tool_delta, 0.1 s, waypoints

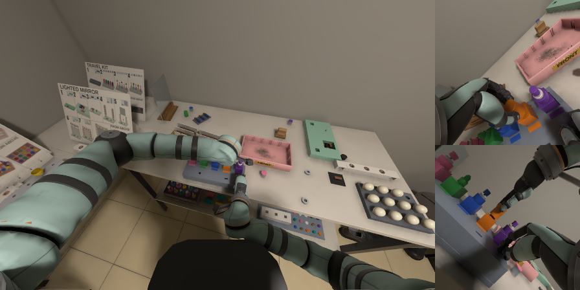R 94 563 284, 15 82 56, 21 -58 79, 0, tips 13 44 102, 22 39 103, 4 36 100. L 44 505 355, 0 100 0, -7 0 -100, 21, tips 13 -24 105, 20 -57 105, 5 -57 105. Base. Head 0 45. Camera 616, 0 76 65, 100 0 0

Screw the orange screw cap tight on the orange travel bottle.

R500501502500500500500t496492502i502499500m500504503 L500500501500500526485t501488497i499506498m500504499 B500500500 E502500
